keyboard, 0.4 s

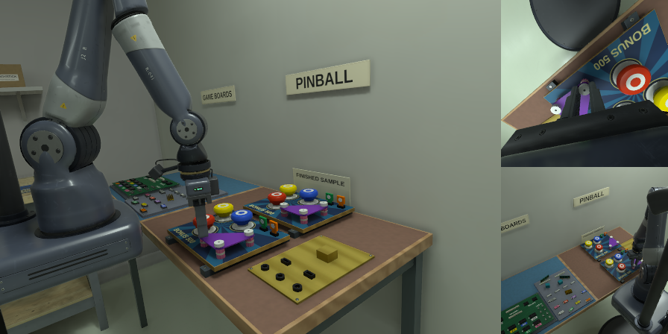R -129 261 623, 0 100 0, -24 0 97, 19. Base. Camera 312, -2 21 98, 100 9 0

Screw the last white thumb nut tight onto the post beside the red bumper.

> q10 z15
